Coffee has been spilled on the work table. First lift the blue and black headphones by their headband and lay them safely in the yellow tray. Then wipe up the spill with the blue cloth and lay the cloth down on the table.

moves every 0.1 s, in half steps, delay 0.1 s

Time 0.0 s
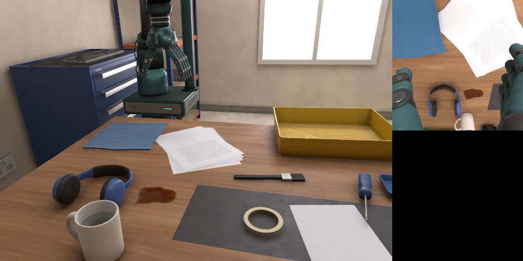C524 R472549486500600500597500474126t500424645i535574647m512574647r488574647l465574647

hold
R496502495500496500500t500503500i500496500m500496500r500496500l500496500
R492506487500488500500t500507500i500493500m500493500r500493500l500493500
R486512474500476500500t500510500i500491500m500491500r500491500l500491500
R479518463500464500500t500510499i500490499m500490499r500490499l500490499
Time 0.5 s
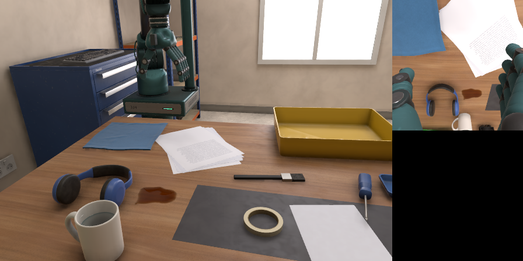C524 R471550484500600500598500479121t500429645i535568647m512568647r488568647l465568647

R472524451500456500500t500509499i500490499m500490499r500490499l500490499
R467526445500450500500t500508500i500490500m500490500r500490500l500490500
R464528441500446500500t500507499i500490500m500490500r500490500l500490500
R464528441500444500500t500507499i500489500m500489500r500489500l500489500
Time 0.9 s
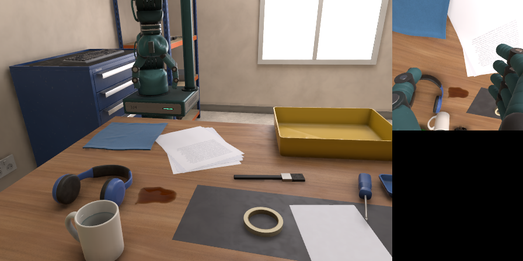C524 R465554475500600500599500511098t500439645i535555647m512555647r488555647l465555647

R465528439497444501500t500507499i500488500m500488500r500488500l500488500
R465528439497444501500t500508500i500488500m500488500r500488500l500488500
R464528441500444500500t500509500i500488500m500488500r500488500l500488500
R464530441500444500500t500510500i500488500m500488500r500488500l500488500
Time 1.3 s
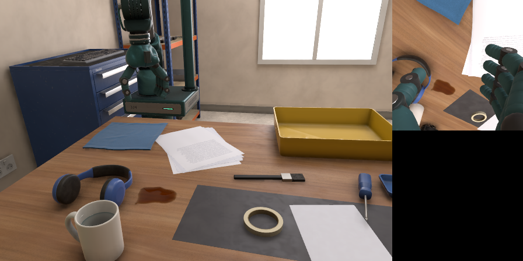C524 R459559464500600500590500544080t500445644i535543646m512543646r488543646l465543646

R465532439500446500500t500511500i500489500m500489500r500489500l500489500
R464534438497446501500t500511500i500490500m500490500r500490500l500490500
R463542436497448501500t500511500i500495500m500495500r500495500l500495500
R460548436500452500500t500511500i500496500m500496500r500496500l500496500
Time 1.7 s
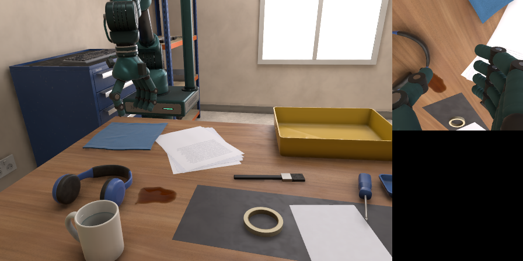C524 R451567451500600500563500577054t500456645i535529647m512529647r488529647l465529647

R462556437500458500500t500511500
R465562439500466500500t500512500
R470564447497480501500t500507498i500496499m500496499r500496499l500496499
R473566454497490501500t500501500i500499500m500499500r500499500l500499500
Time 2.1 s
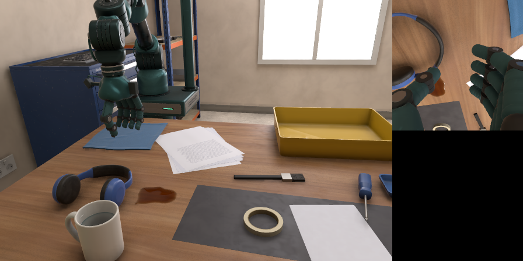C524 R443578438500600501540499591041t500467645i535526647m512526647r488526647l465526647

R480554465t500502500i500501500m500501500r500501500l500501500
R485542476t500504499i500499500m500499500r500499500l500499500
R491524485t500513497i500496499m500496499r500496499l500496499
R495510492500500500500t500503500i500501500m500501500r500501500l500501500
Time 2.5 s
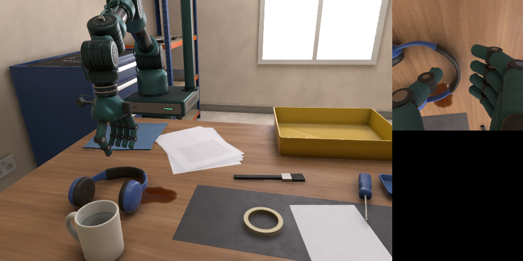C524 R439588432500600500538500592036t500470644i535525646m512525646r488525646l465525646

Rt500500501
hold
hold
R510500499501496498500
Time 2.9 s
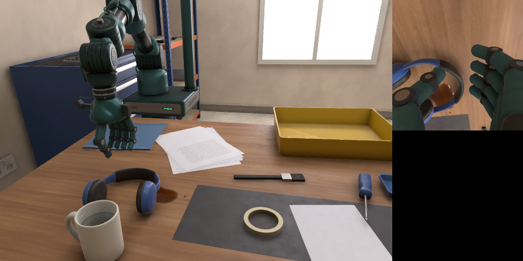C524 R439589431500600500538500593035t500473644i535526646m512526646r488526646l465526646

R519500496502490497500
R533502490504484493500
R540500486505480492500
R547502483507478490500
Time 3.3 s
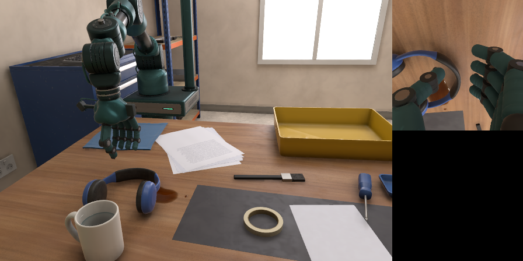C524 R444589430503600502531497595035t500472644i535526646m512526646r488526646l465526646

R547506483504478491500
R539520487504480491500
R532530492503484492500
R517542496
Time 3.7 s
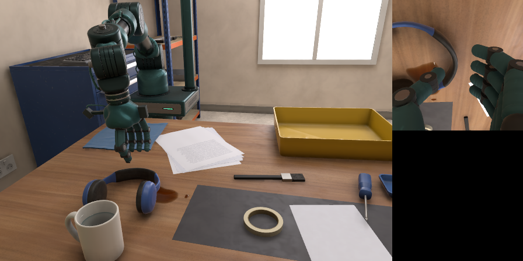C524 R452591427508599506516492598035t500472644i535526646m512526646r488526646l465526646

R509544497499496497500t500502500i500499500m500499500r500499500l500499500
R503546499t500505500i500496500m500496500r500496500l500496500
R500544500t500505500
R500538500t500505500i500496500m500496500r500496500l500496500
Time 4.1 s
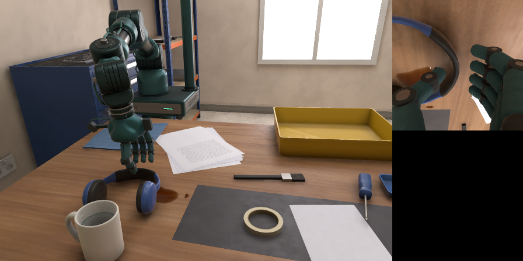C524 R454600426510599507513492599031t500474644i535524646m512524646r488524646l465524646

R500532500t500505500i500496500m500496500r500496500l500496500
R500518500t500505500i500496500m500496500r500496500l500496500
Rt500505500i500496500m500496500r500496500l500496500
R500500500t500505500i500496500m500496500r500496500l500496500
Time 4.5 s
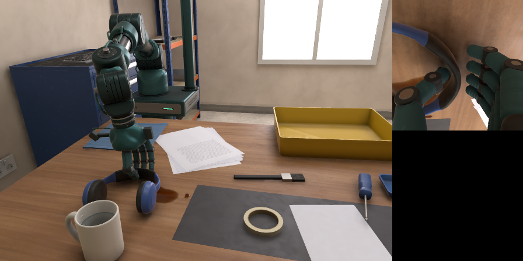C524 R454605426510599507513492599022t500479644i535519646m512519646r488519646l465519646

Rt500505500i500496500m500496500r500496500l500496500
Rt500505500i500496500m500496500r500496500l500496500
Rt500499500i500496500m500496500r500496500l500496500
Ri500496500m500496500r500496500l500496500
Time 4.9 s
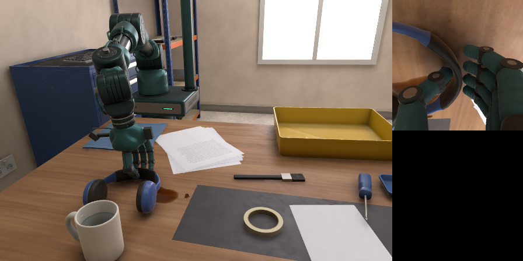C524 R454605426510599507513492599013t500484645i535515646m512515646r488515646l465515646

Ri500496500m500496500r500496500l500496500
Rt500499500i500496500m500496500r500496500l500496500
Ri500496500m500496500r500501500l500496500
Ri500496500m500496500l500496500
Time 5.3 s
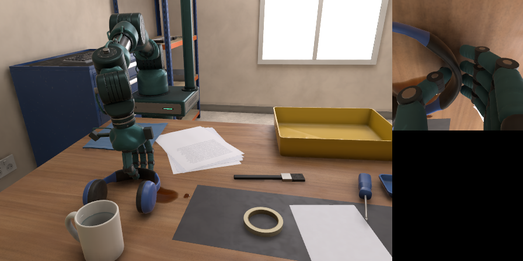C524 R454605426510599507513492599011t500482645i535510646m512510646r488511647l465510646

Ri500496500m500495500l500496500
Ri500496500m500501500l500496500
Rt500510496i500498499m500497498r500496499l500498499
Rt500520491i500495497m500493496r500492497l500495497
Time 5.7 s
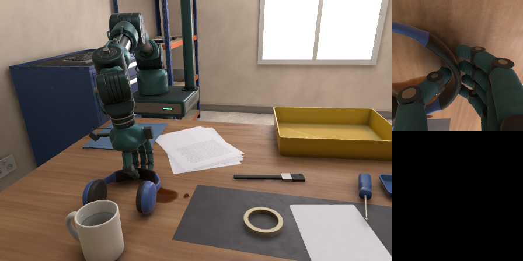C524 R454605426510599507513492599011t500482645i535506646m512509647r488513646l465506646

Rt500527486i500492496m500489495r500489496l500492496
Rt500524488m500487495r500490496
Rm500485494r500489496l500492496
Rr500488496
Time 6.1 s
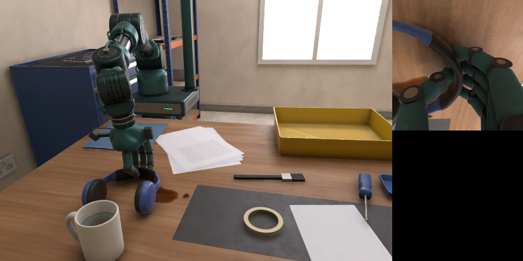C524 R454605426510599507513492599006t500487643i535502644m512510646r488511646l465504645

R500490500
R500474500
R503450502497500501500
R508424505493500500500
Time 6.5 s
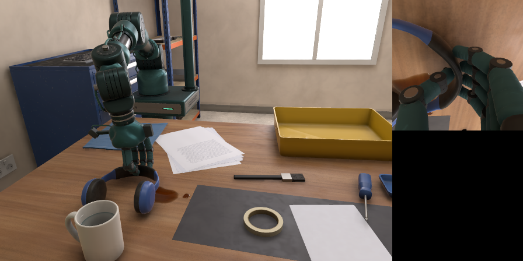C524 R454602426510599507513492599005t500486643i535502644m512509646r488511646l465504645

R515402507487500501500
R518390509484500502500t500524487i500495497r500491496l500496498
R525386514482500502500m500487495r500492497l500498499
R531388518480498501500
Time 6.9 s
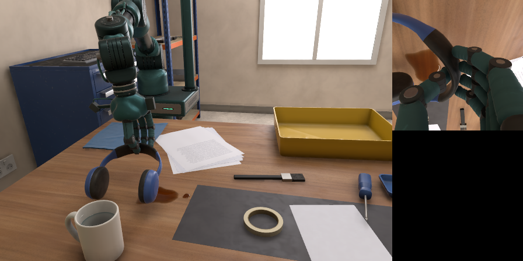C524 R457583428509600499513500599006t500484644i535501644m512508645r488509645l465501644

R547400526482494502500
R568418535486488503500
R587438542489484502500
R597458549492482502500
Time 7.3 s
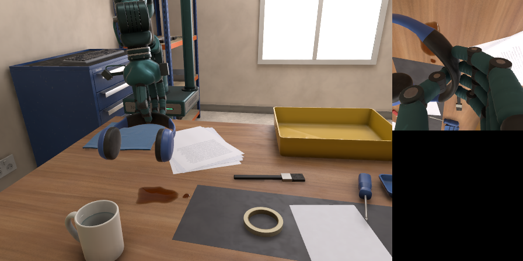C524 R468565434508599489508511599006t500485644i535501643m512508645r488509645l465502644

R603474550494482501500
R605488551497480501500
R605496551500480500500
R605498551500480500500
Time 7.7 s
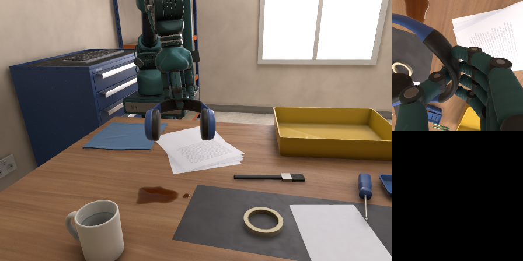C524 R489560443509599487494513599006t500485644i535501643m512508645r488509645l465502644

R607496553500480500500t500526486m500488496l500498500
R607498553500480500500
R605498551500480500500
R607498553500478500500
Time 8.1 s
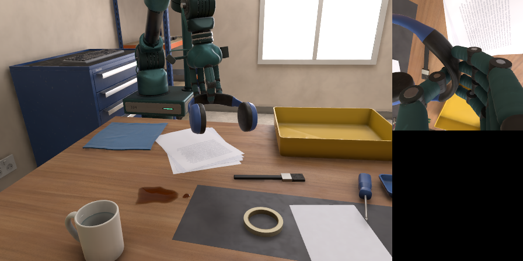C524 R507560453510599489483513598006t500485644i535501643m512508646r488509645l465502645

R605498551498478499500
R605500551498480499500
R607500553498480499500
R608498554500480500500
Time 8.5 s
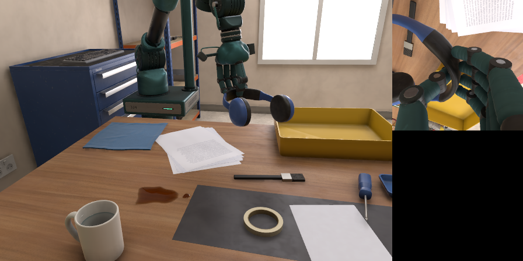C524 R531560464511599491467512594006t500485644i535501643m512508646r488509645l465502645

R605498551499480497500
R608498551499478497500
R605498551499478497500
R608500554498478499500
